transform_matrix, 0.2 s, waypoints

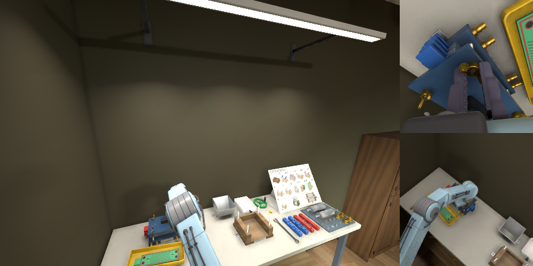R 702 84 95, 0 0 -100, -91 41 0, 15. Base. Camera 30 158 773, 94 -27 -21, -28 -96 0
matrix: -0.412 -0.911 -0.004 0.702 -0.911 0.412 0.001 0.084 0.000 0.004 -1.000 0.095; gripper: 0.015
base: 0.000 0.000 0.000

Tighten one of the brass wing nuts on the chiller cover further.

matrix: -0.718 -0.697 -0.003 0.700 -0.697 0.718 0.002 0.081 0.000 0.004 -1.000 0.095; gripper: 0.011
